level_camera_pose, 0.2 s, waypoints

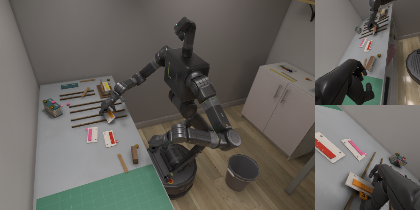R -292 959 1113, -1 100 -1, -89 -1 -45, 33, tips 15 13 110, 16 80 111, 6 43 74, -10 40 66, -22 39 60. L 53 846 713, 1 100 0, 89 0 -46, 13, tips 17 -27 106, 17 -67 108, 6 -43 74, -10 -40 66, -21 -39 60. Base. Camera 1811, 4 61 80, 100 -6 0
R427740528499600499411499455033t500500500i500500500m500500500r500500500l500500500 L513712428501600500589500454013t500500500i500500500m500500500r500500500l500500500 B500500500

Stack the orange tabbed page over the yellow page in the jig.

R428743529499600499410499456034t500499501i499501501r500500499l500500499 L513711428500600499589500454013t500501501i500500501r500499499l500500499
